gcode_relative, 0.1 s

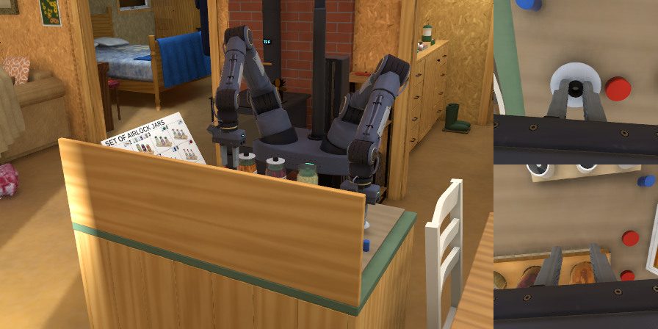R 506 -94 161, 0 0 -100, 0 -100 0, 36. L 515 383 50, 0 0 -100, 0 -100 0, 18. Base. Camera 1903 857 783, -79 -50 -35, -52 85 -3

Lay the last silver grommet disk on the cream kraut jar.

T2 G91 G1 X-8.5 Y-14.9 Z17.1 A0.0 B0.0 C0.0 S0.1
